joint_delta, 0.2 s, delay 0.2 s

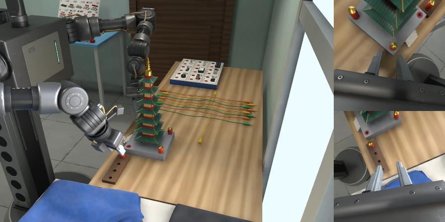R joints 109 49 -115 104 -49 21 -108, 546 -246 161, 10 49 -87, 98 -20 0, 33. L joints 96 35 -109 122 -46 -16 -71, 491 108 86, 25 -44 -86, -87 -49 0, 33. Torso joints 651. Base. Camera 922 -934 762, -25 83 -51, 96 29 1

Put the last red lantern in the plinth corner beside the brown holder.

R425436509591565341632500 L571579488399495719286500 T499 B500500500
